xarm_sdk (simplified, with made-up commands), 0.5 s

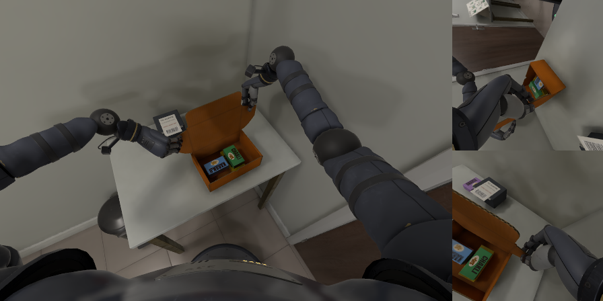R 667 -69 205, -32 4 -95, 79 56 -24, 2, tips 15 37 124, 21 54 126, 4 55 125, -13 52 122, -28 54 109. L 496 196 185, 62 -42 -66, 69 69 22, 2, tips 15 -37 125, 21 -53 126, 4 -54 126, -13 -52 122, -28 -54 109. Base. Head 2 57. Camera 119 2 739, 54 1 -84, 3 -100 0
right.set_servo_cartesian([666.6, -69.4, 205.3, -165.6, -12.1, 122.4])
right.set_gripper_position(21)
right.move_thumb(15.4, 37.2, 124.3)
right.move_index(21.1, 54.3, 125.9)
right.move_middle(4.0, 54.8, 125.5)
right.move_ring(-12.6, 52.0, 122.1)
right.move_little(-27.7, 54.3, 109.4)
left.set_servo_cartesian([496.5, 195.9, 184.9, 161.7, 45.9, 121.4])
left.set_gripper_position(14)
left.move_thumb(14.9, -37.1, 125.2)
left.move_index(21.3, -53.5, 125.9)
left.move_middle(3.7, -53.9, 125.9)
left.move_ring(-13.1, -52.4, 122.3)
left.move_little(-27.9, -53.8, 109.4)
base.move(0.0, 0.0, 0.0)
head.move(1.6, 57.3)

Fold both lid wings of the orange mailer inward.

right.set_servo_cartesian([658.0, -72.7, 205.3, -165.6, -12.0, 107.4])
right.set_gripper_position(0)
right.move_thumb(17.2, 57.9, 115.4)
right.move_index(20.1, 42.2, 120.7)
right.move_middle(4.0, 48.3, 122.4)
right.move_ring(-12.0, 46.8, 120.1)
right.move_little(-27.7, 50.3, 109.4)
left.set_servo_cartesian([486.4, 186.6, 183.4, 161.4, 45.5, 136.3])
left.set_gripper_position(0)
left.move_thumb(17.0, -60.4, 115.6)
left.move_index(19.8, -42.7, 120.4)
left.move_middle(4.2, -46.7, 122.7)
left.move_ring(-12.1, -48.4, 120.3)
left.move_little(-27.9, -49.3, 109.4)
base.move(0.2, 0.0, 0.0)
